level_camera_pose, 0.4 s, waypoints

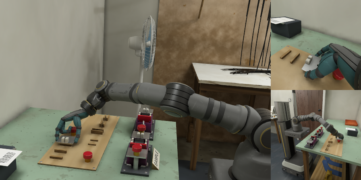R -208 462 877, -6 82 -57, -99 0 11, 35, tips 13 7 105, 13 72 106, 5 37 59. Base. Camera 485, 2 30 96, 100 -6 0
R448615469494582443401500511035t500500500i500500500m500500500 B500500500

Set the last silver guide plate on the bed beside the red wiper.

R448612469494582443401500511020t501521497i501479497m500500496
